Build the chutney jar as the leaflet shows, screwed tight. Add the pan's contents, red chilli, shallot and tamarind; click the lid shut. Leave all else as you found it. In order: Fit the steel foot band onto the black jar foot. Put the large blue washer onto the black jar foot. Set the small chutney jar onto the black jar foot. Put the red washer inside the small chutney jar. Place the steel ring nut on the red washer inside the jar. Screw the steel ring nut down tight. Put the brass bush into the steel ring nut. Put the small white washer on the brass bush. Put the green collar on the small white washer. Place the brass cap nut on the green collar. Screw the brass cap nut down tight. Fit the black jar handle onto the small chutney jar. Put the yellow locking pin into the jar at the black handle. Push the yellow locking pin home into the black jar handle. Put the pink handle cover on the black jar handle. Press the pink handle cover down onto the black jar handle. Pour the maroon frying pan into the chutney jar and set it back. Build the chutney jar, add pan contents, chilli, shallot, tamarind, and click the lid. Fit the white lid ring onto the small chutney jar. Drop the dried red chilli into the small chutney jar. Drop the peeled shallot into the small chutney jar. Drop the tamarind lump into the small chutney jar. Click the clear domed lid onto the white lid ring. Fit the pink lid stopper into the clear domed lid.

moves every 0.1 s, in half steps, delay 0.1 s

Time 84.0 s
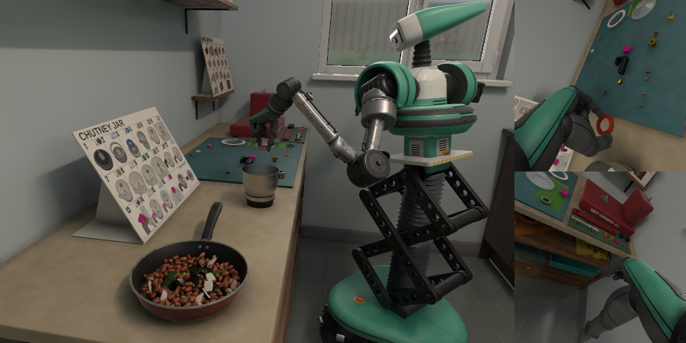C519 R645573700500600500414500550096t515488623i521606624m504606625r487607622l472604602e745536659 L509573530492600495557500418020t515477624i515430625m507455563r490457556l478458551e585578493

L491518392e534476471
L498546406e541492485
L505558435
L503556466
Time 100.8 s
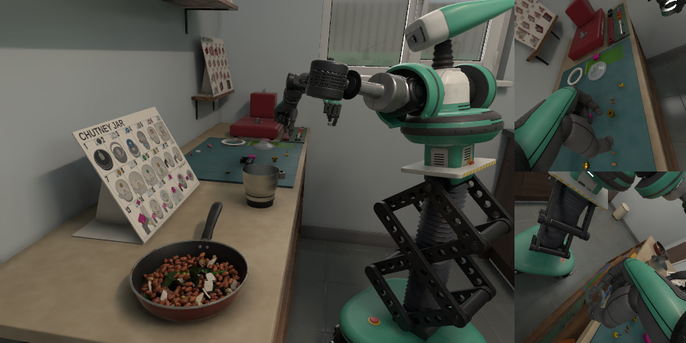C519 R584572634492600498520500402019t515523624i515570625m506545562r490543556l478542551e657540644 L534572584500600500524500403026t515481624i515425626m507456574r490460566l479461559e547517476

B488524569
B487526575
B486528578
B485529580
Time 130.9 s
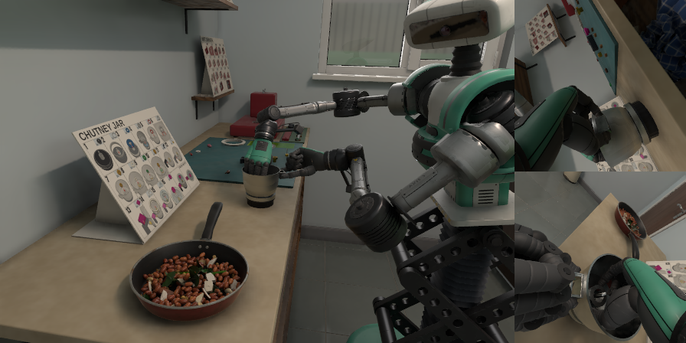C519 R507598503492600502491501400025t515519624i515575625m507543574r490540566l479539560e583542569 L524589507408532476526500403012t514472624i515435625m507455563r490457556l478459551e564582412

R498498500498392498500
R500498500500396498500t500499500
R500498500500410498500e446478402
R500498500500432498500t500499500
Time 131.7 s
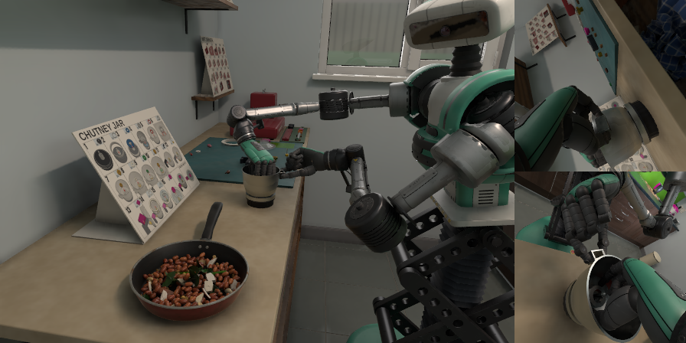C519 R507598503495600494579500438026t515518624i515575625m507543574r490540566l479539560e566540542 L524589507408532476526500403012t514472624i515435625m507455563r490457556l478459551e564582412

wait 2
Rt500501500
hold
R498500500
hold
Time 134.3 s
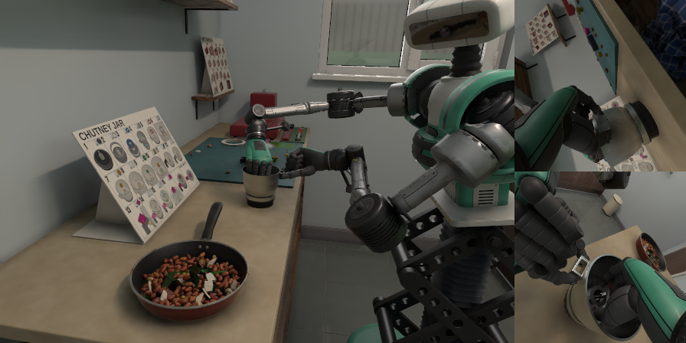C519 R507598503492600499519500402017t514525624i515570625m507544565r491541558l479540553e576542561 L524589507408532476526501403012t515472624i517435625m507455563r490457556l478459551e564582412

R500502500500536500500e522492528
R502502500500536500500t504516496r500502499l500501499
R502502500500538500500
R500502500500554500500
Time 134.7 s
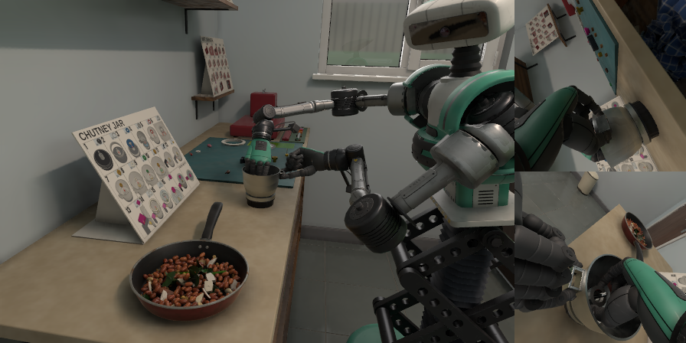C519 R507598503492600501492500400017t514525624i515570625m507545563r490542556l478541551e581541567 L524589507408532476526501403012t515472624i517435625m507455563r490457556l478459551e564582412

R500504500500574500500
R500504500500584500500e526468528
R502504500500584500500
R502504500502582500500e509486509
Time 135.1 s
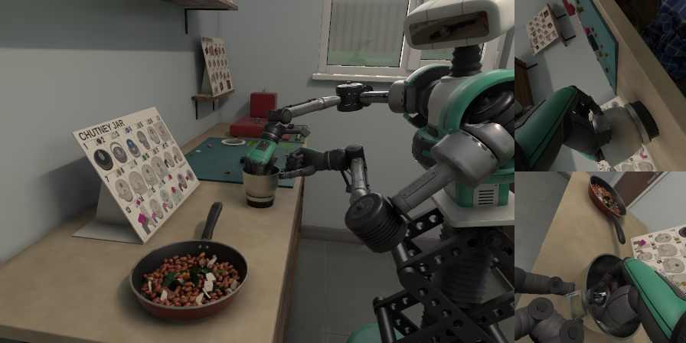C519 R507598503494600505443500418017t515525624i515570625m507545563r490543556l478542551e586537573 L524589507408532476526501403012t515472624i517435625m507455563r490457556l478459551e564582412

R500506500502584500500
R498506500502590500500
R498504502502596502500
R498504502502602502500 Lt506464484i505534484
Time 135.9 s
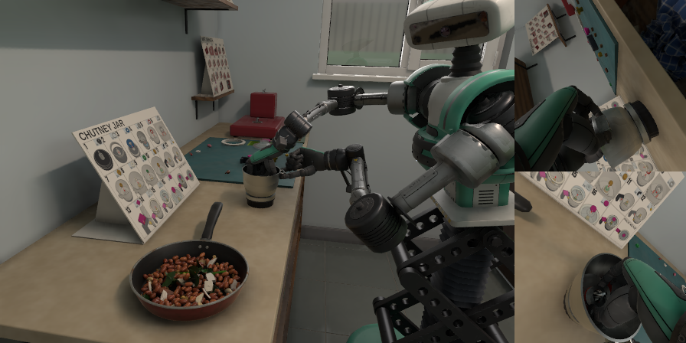C519 R507598502503600506409500542018t516524624i515570625m507545563r490543556l478542551e576539563 L524589506408532475526500403012t515472624i515435625m507455563r490457556l478459551e564582412

R500504502504566500500
R500502502502534500500
hold
hold
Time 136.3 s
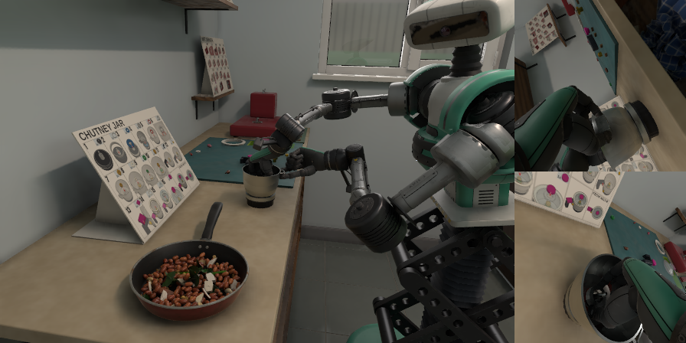C519 R507598502505600505432500573018t515524624i515569625m507545563r490543556l478542551e570541552 L524589506408532475526500403012t516472624i515435625m507455563r490457556l478459551e564582412

Rt502514497i502488497
Rt501505499i501495499
Rt500499500i500501500
Rt500499500
Rt500499500i500502500
Rt500498500i500502500
Rt500497500i500504500
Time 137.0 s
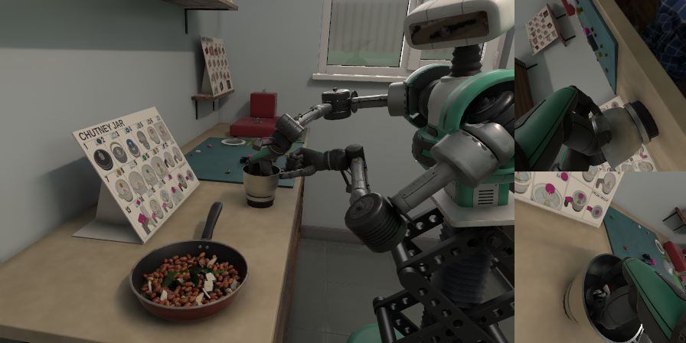C519 R507598502505600506432500573022t515521624i515571625m507545563r490543556l478542551e570541552 L524589507408532475526500403012t516472624i515435625m507455563r490457556l478459551e564582412

Rt500497500i500503500
hold
Rt500499500
R500500500500498500500
R502500500500474498500
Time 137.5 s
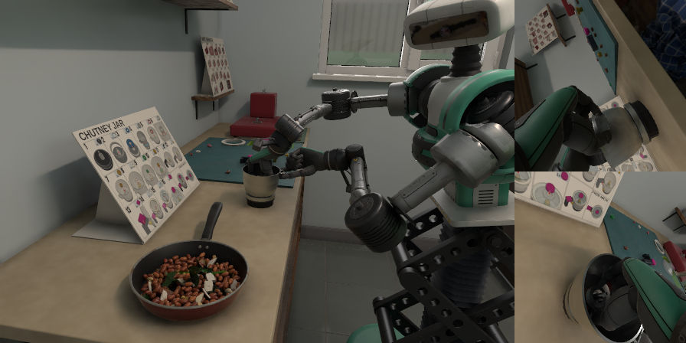C519 R507598503506600506432500573026t515518624i515575625m507545563r490543556l478542551e570541552 L524589507408532475526500403012t516472624i515435625m507455563r490457556l478459551e564582412

R502502502500442498500
R502500504500416498500m500499503r500499502l500499501e539484565
R502500502498402498500m500499504l501498502
R502500500498394498500l501498503e554484570
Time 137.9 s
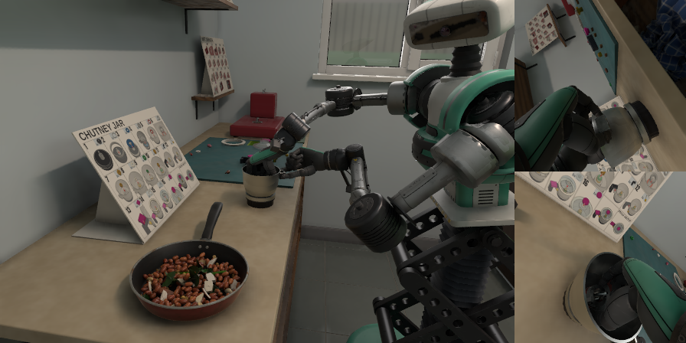C519 R507598503504600509406501535026t515518624i515575625m507544564r490542557l478541551e574539560 L524589507408532475526500403012t515472624i515435625m507455563r490457556l478459551e564582412

R504500500498394500500r500500502 L500500500500500500500
R502498502496398500500l500500502
R502498502496402498500r500500501l500501502e533480533 Lt505464484
R502498502496408500500
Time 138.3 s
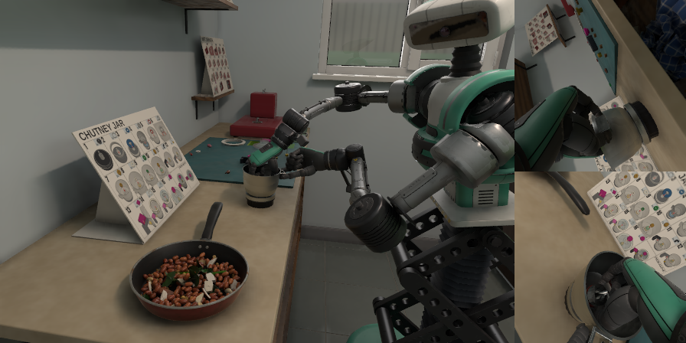C519 R507599503499600509408502461025t516519624i515575625m507544567r490542559l479539554e584537572 L524589507408532476526500403012t516472624i515435625m507455563r490457556l478459551e564582412

R500498502496416500500l500501500
R500498502496420500500
R500498502496416500500l500500499
R500500502496412498500e478524476
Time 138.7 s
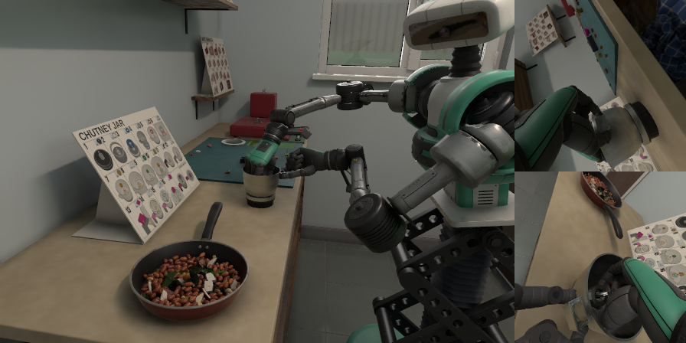C519 R507598503494600506447502415025t516519624i515575625m507544567r490542560l478541555e586536574 L525589507408532476526500403012t515472624i515435625m507455563r490457556l478459551e564582412

R500500502496406498500t499498500
R500498502498398498500
R500498502498394498500e442512424
R498498502496392498500
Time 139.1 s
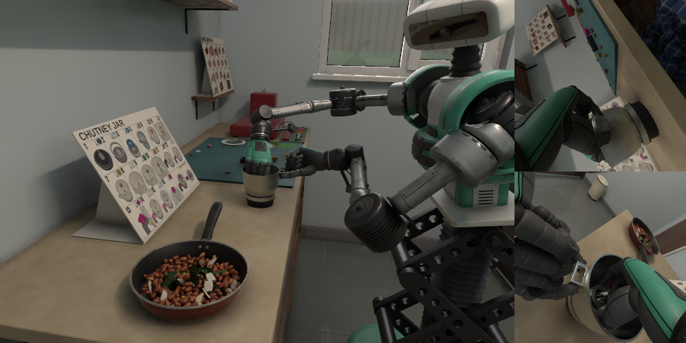C519 R507598503493600501514502401026t515518624i515575625m507544567r490542559l478540554e579541566 L524589507408532476526500403012t514472624i515435625m507455563r490457556l478459551e564582412

R498498502498398498500t500498500
R500498500498412498500e448486400
R500496500500438498500
R500496500500470498500
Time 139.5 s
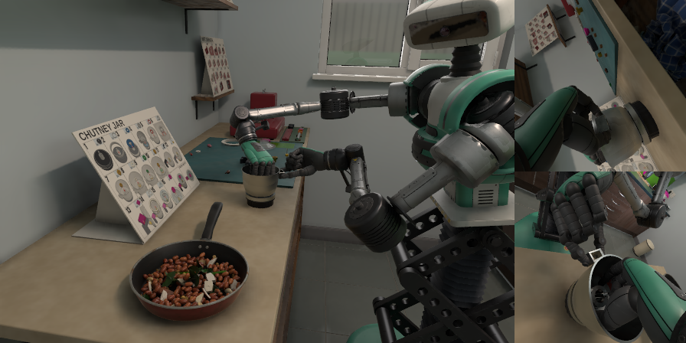C519 R507598503495600494573500432026t515518624i515575625m507544567r490542559l478540554e567540546 L524589507408532476526500403012t514472624i515435625m507455563r490457556l478459551e564582412

hold
Rt500499499
hold
hold
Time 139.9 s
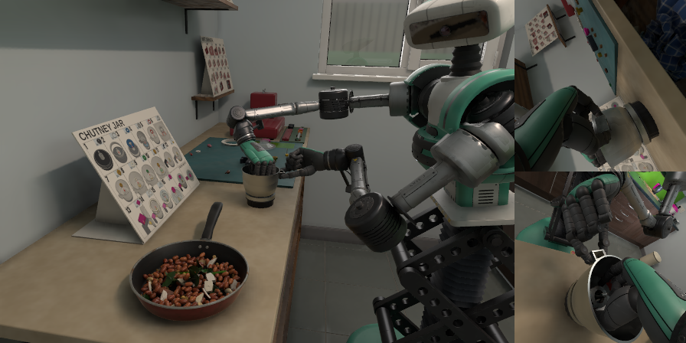C519 R507598503496600494578499438026t515518624i515575625m507544567r490542559l478540554e565539541 L524589507408532476526500403012t514472624i515435625m507455563r490457556l478459551e564582412

R498496500
R496496500500500500500t500498500
hold
Rt500498501
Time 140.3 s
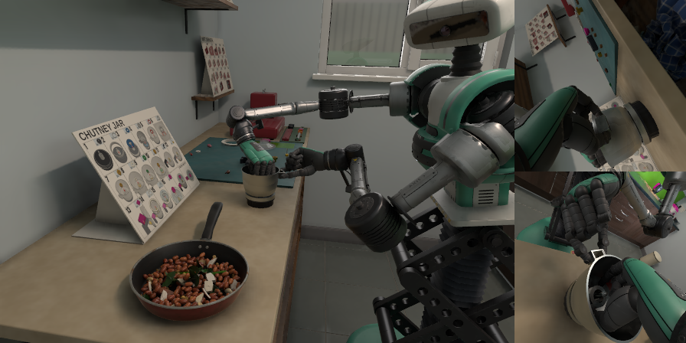C519 R507598503496600494578500438026t515518624i515575625m507544567r490542559l478540554e565539541 L524589507408532476526500403012t514472624i515435625m507455563r490457556l478459551e564582412

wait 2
Rt500505500i500496500m499500507r500498507l501499505
hold
R502498500t500505500i500496500m500500506r500499505
Rt500505500i500501500
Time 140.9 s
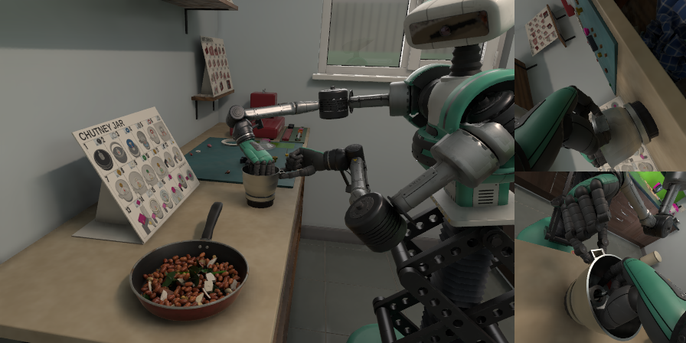C519 R507598503496600494578500438021t515521624i515573625m506543573r490540566l479539559e565539541 L524589507408532476526500403012t515472624i515435625m507455563r490457556l478459551e564582412

Rt500504500l500500501
Rt500502500i500497500
Rt501508498i501490498m500500498r500500498l500500499
Rt501514496i502483496m500500497r500500497l500500497
Rt501517496i502483496m500500497l501500497
Ri502483496m500500497r500500497l501500497
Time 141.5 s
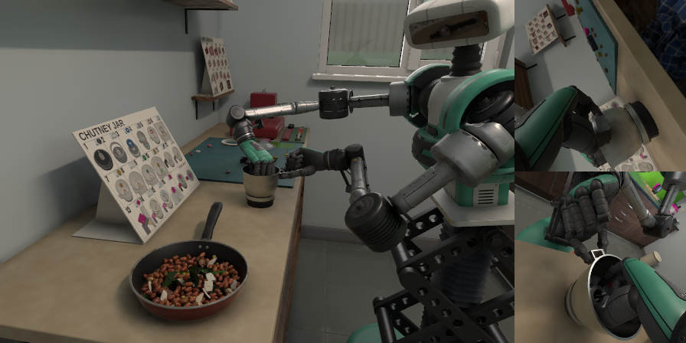C519 R507598503496600494578499438018t515524624i515571625m507543572r490540564l479539558e565539541 L524589507408532476526500403012t515472624i515435625m507455563r490457556l478459551e564582412

R500500500500516500500m500500497r500500497
R500500500500546500500t502517495i502484496m500500497l500500498
R502502500500574500500m500500497r500500497l500500498e539504587
R502502500500594500500
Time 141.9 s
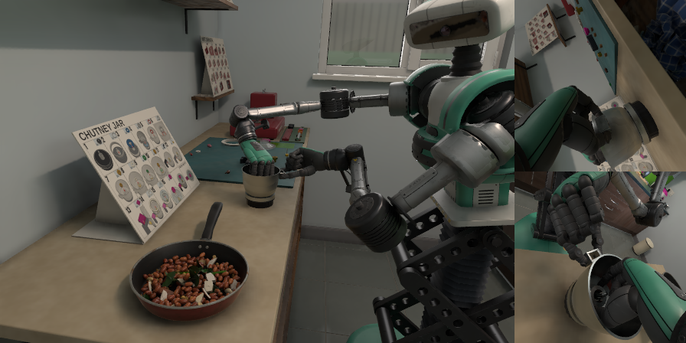C519 R507598503495600496563500422017t515525624i516571625m507543568r491540561l479539555e567540546 L524589507408532476526500403012t515472624i515435625m507455563r490457556l478459551e564582412

R502502500500604500500t502516496m500500497r500501497l500501498
R502502500500608502500e563490589
R500502500500604502500m500500497l500501498
R500504500498594502500m500501498r499501499
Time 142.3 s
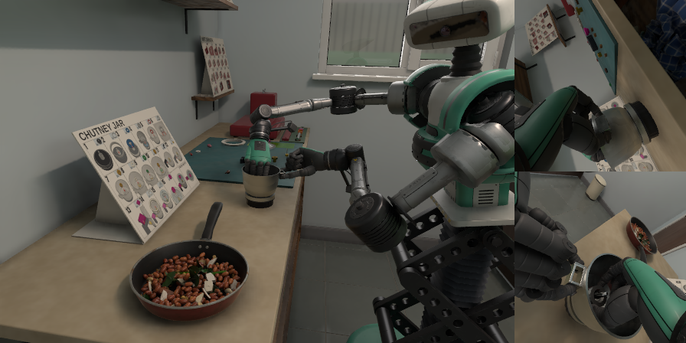C519 R507598503493600502493501400017t515525624i516571625m507543565r491541558l479540553e579539565 L524589507408532476526500403012t515472624i515435625m507455563r490457556l478459551e564582412

R500504502498588502500e533466535
R500504502500582502500
R500504502500578500500m500501499r500501499l500501499e511476511
R500504502502578500500
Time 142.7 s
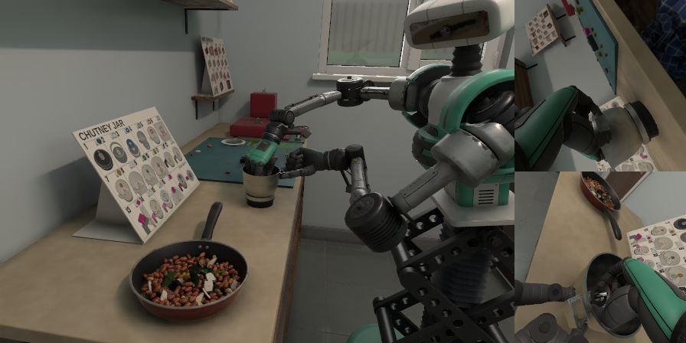C519 R507598503494600505436500423017t515525624i516571625m507544563r490541557l478541552e586532574 L524589507408532476526500403012t515472624i515435625m507455563r490457556l478459551e564582412

R500504502502582500500
R498504502502586502500
R498504502502594502500
R498504504504602502500
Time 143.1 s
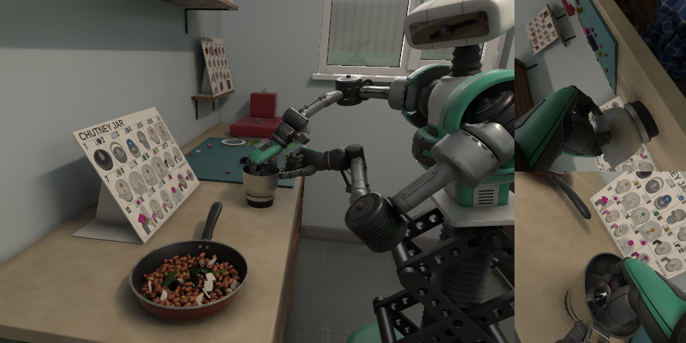C519 R507598502498600507404500472018t515525624i516571625m507545563r490542556l478542551e585531573 L524589507408532476526500403012t515472624i515435625m507455563r490457556l478459551e564582412

R498504504504606500500e447512440
R498504504502608500500
R498504504504600500500e448512426
R500504504504586500500
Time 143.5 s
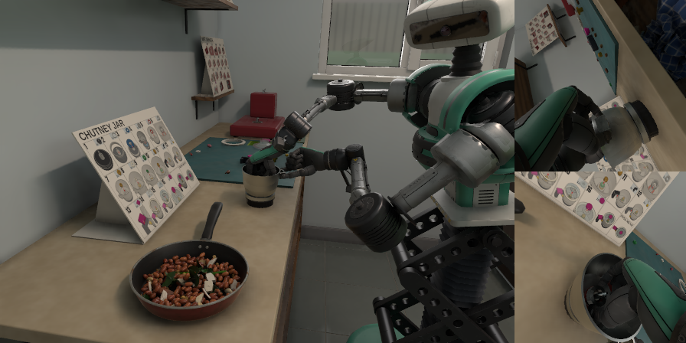C519 R507598502503600506411500546018t516525624i516571625m507545562r490542556l478542551e575534562 L524589507408532476526500403012t515472624i515435625m507455563r490457556l478459551e564582412

R500502504504556500500
R500502504504524498500
R502502504502506498500
hold
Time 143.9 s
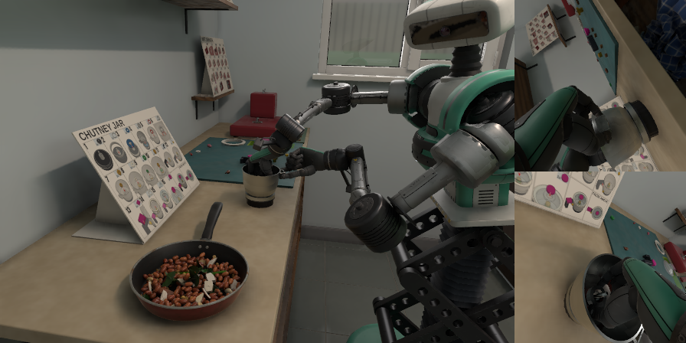C519 R506598502505600506431499573018t516524624i516570625m507545562r490542556l478542551e569536552 L524589507408532476526500403012t515472624i515435625m507455563r490457556l478459551e564582412

R500500500500500500500 Lt504464484
hold
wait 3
Rt501509498i501492498
R502502504502500498500t500499500i500499500
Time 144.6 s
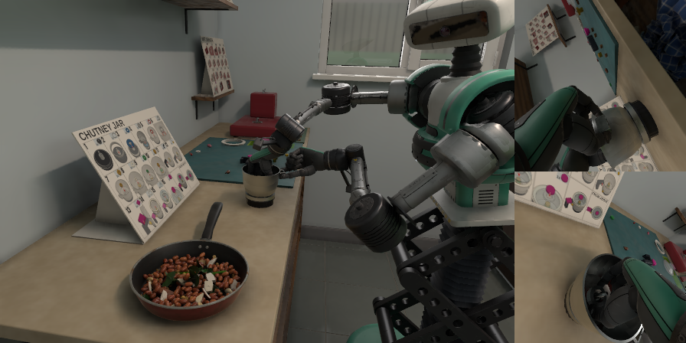C519 R506598502505600505431499573018t516524624i516570625m507545562r490542556l478542551e569536552 L524589507408532476526500403012t515472624i515435625m507455563r490457556l478459551e564582412

Ri500501500
Rt500499500i500502500
Rt500499500i500502500
Rt500498500i500503500
R500500500i500502500
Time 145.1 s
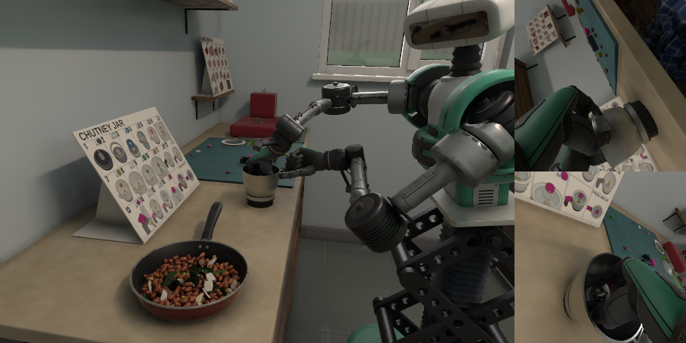C519 R507598503506600506431499573023t516521624i516573625m507545562r490542556l478542551e569536552 L524589507408532476526500403012t515472624i515435625m507455563r490457556l478459551e564582412

Ri499500500
R500500500500484500500i500499500
R502502500500456498500
R502502502500426498500t500499500m500500501r500500501l500500501e533486556
R502500502498406498500t500498500m500499503r500499502
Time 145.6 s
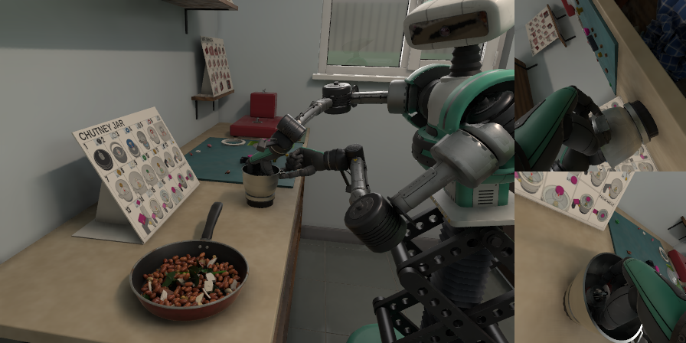C519 R507599503505600507422500562024t516520624i516574625m507545562r490542556l478542551e571536555 L524589507408532476526500403012t515472624i515435625m507455563r490457556l478459551e564582412

R502498500498396498500l500499502e554484572
R502500500498394498500r500500502l500499502
R502498500498398500500m500500501r500500501l500499502
R504498500496404500500e537482537
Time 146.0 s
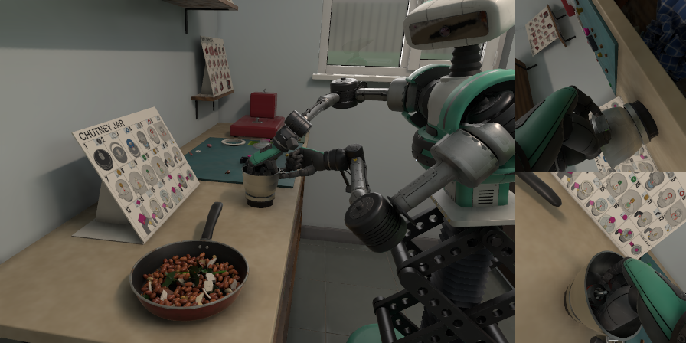C519 R507599503501600510400502495025t516519624i516574625m507544565r490541558l478541553e581533568 L524589507408532476526500403012t514472624i515435625m507455563r490457556l478459551e564582412

R504498500496412500500t499499500l501500501 L500498498
R502498502496418500500l501500500
R500498502496420500500
R500498502496422500500
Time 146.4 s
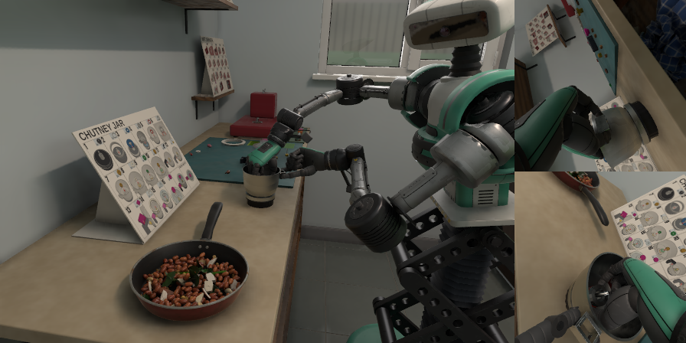C519 R507599503496600508424502435025t516520624i516574625m507544566r490541559l478540554e586531574 L525589507408532476526500403012t514472624i515435625m507455563r490457556l478459551e564582412

R500498502496418500500t499498500e489542487
R500498502496414500500
R500500502498406498500
R500500502498398498500
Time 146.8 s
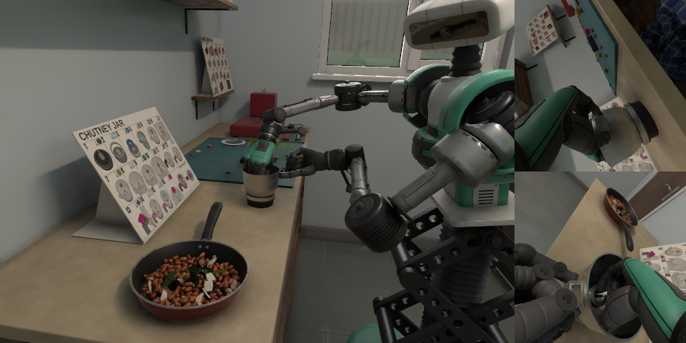C519 R507598503493600504473502404025t515519624i516574625m507544566r490541559l479540554e583537571 L525589507408532476525500403012t514472624i515435625m507455563r490457556l478459551e564582412

R500498502498394498500t500498500
R500498502498394498500
R500498502498402498500e440492401
R500498500498414498500
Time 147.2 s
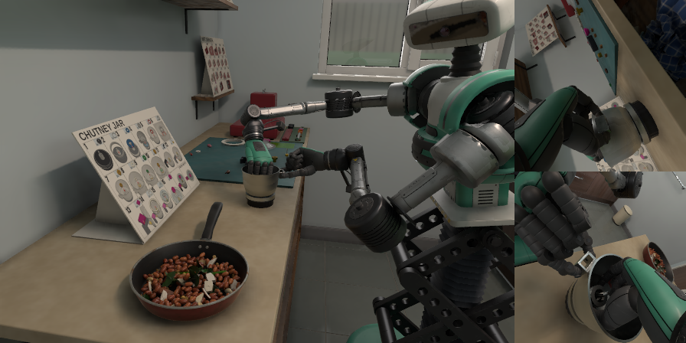C519 R507599503493600498546501411025t515519624i516574625m507544566r490541559l479540554e572541556 L524589507408532476526500403012t513472624i515435625m507455563r490457556l478459551e564582412

R498496500500444498500
R500498500502476498500
hold
hold
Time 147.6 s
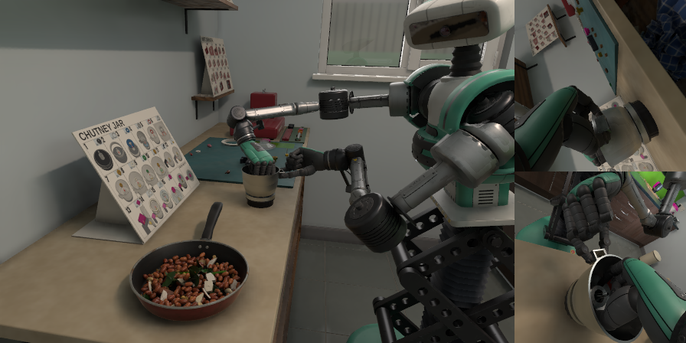C519 R507599503495600494578500438025t515518624i516574625m507544566r490541559l479540554e565540542 L524589507408532476526500403012t514472624i515435625m507455563r490457556l478459551e564582412

R500498498
hold
R500498498
Rt501499499
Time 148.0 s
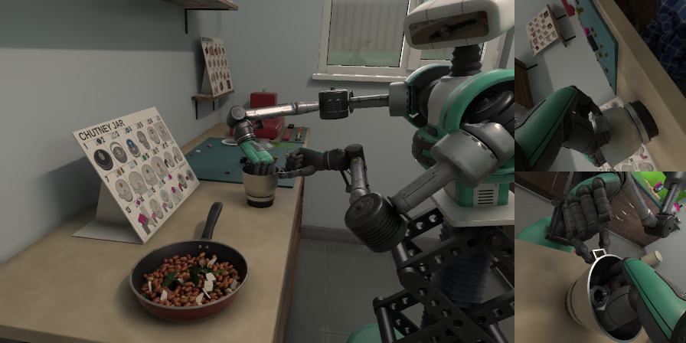C519 R507598503495600495578500438026t515518624i516574625m507544566r490541559l479540554e565540541 L524589507408532476526500403012t514472624i515435625m507455563r490457556l478459551e564582412

R500498500
hold
Rt499501500i499499500m500499508r500499507l500499506
Rt499503501i499496500
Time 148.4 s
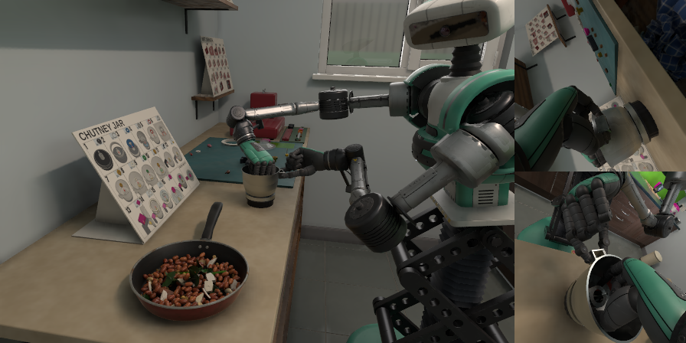C519 R507598503495600495578500438025t516519623i516574625m507544566r490541559l479540554e565540541 L524589507408532476526500403012t514472624i515435625m507455563r490457556l478459551e564582412

hold
R500498500t500504500i500496500
Rt500504500i500501500
Rt500504500
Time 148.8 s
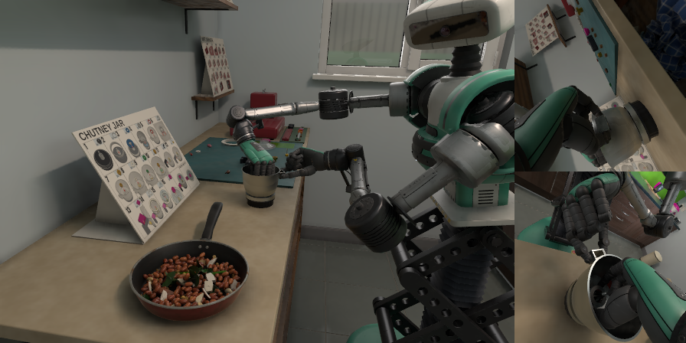C519 R507598503495600495578500438020t515522624i515572625m507543574r490540566l478539559e565539541 L524589507408532476526500403012t514472624i515435625m507455563r490457556l478459551e564582412

Rt500499500i500498500
Rt500506499i501491499m500500499r500500499l501500499
Rt501512497i502485497m500500497r500500497l501500497
Rt501516496i502482496
Rt501516496m500500497r500500497
R500500500t501517496i502482495m500500497r500500497l500500498
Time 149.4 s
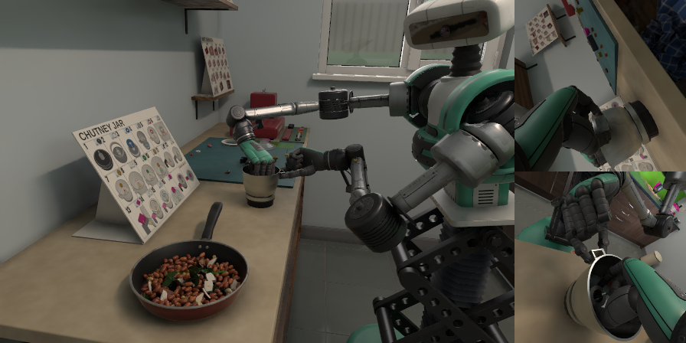C519 R507598503496600495578500438017t515524624i515570625m507543571r490540563l479539557e565539541 L524589507408532476526500403012t514472624i515435625m507455563r490457556l478459551e564582412

R500500500500504500500m500500497l501500498
R500500500500530500500m500500497r500500497l501501498
R500502500500560500500m500500497r500500497l500501498e530502572
R502502502500586500500
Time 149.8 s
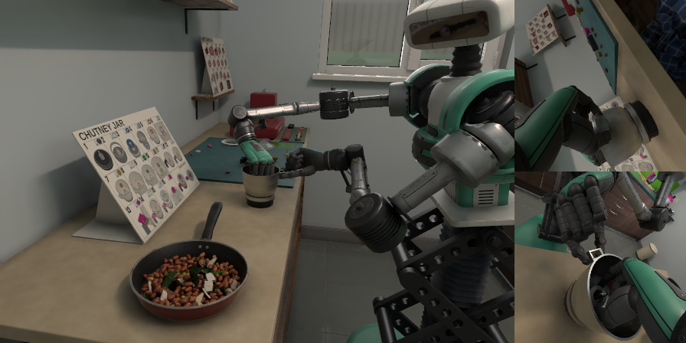C519 R507598503495600495569500427017t514525624i515570625m507543567r491540560l479540554e566540544 L524589506408532476526500403012t514472624i515435625m507455563r490457556l478459551e564582412

R502502500500600500500t502517496m500500497r500501498l500500498 Lt506464484
R502502500498606500500e564496593
R502504500498608500500m500501498l500501498
R502504500500602500500t503517496r499501499
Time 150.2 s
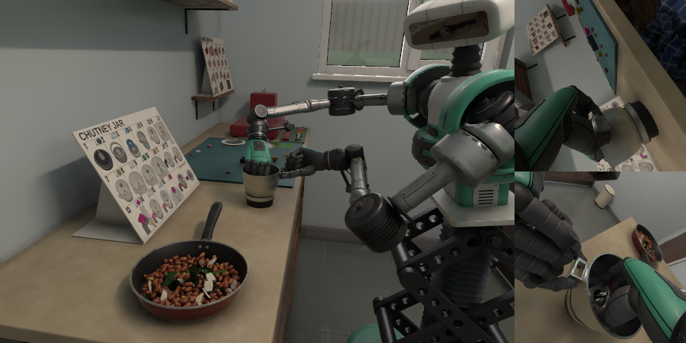C519 R507598503493600501504501400017t514525624i515570625m507544564r491541558l479540552e577540563 L524589507408532476526500403012t515472624i515435625m507455563r490457556l478459551e564582412

R502504500500594500500e540468545
R500504500500588500500
R500504502498582500500i502483496m500501499r500501499
R502506502500578500500e509486509
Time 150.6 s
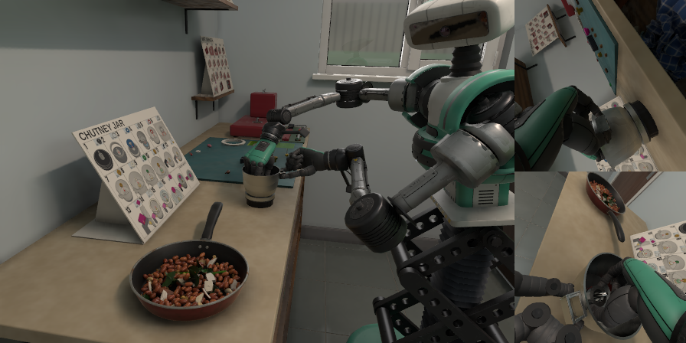C519 R506598503495600505441501419017t515525624i515570625m507544563r490541557l478541551e585534573 L524589507408532476526500403012t515472624i515435625m507455563r490457556l478459551e564582412

R502506502502580500500
R500506502502586500500
R500506502502590500500
R500506502502598500500
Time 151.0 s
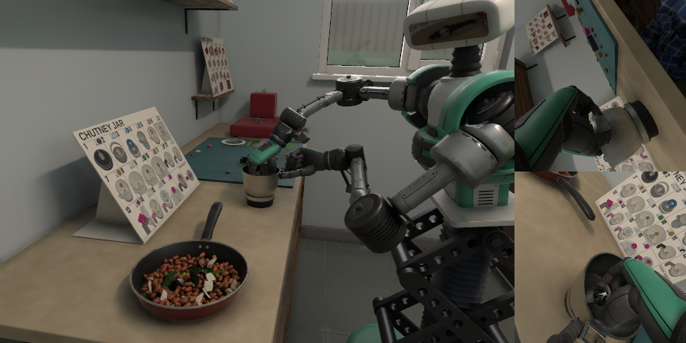C519 R507598503499600506406501466017t516525624i515570625m507545562r490542556l478541551e585532573 L524589507408532476526500403012t515472624i515435625m507455563r490457556l478459551e564582412

R498506502502606500500e452510448
R498504504504610500500
R500504504504604500500
R500504502504592500500t500516496r500501500e456514431
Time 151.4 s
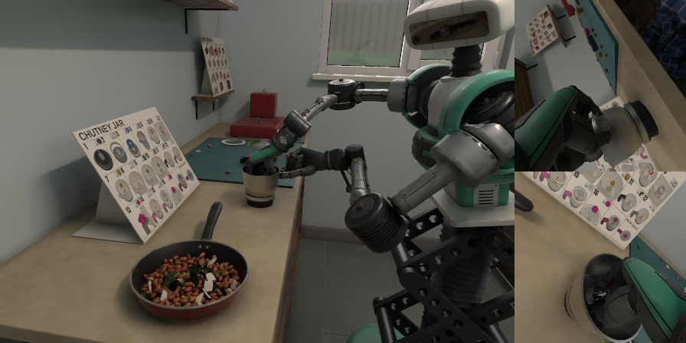C519 R506598503504600505408501540018t516525624i515570625m507545562r490542556l478541551e576534563 L524589507408532476526500403012t515472624i515435625m507455563r490457556l478459551e564582412

R500504502504570500500
R502504504502538500500
hold
hold
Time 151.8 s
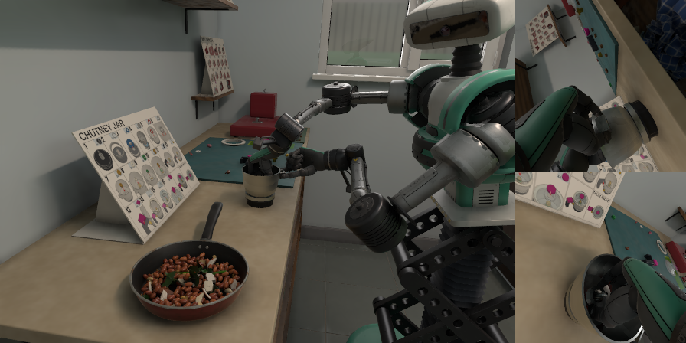C519 R506598503505600504431501573018t516524624i515569625m507545562r490543556l478541551e570536553 L524589507408532476526500403012t515472624i515435625m507455563r490457556l478459551e564582412

R502504502
R500500500500500500500
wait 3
R500500500
hold
hold
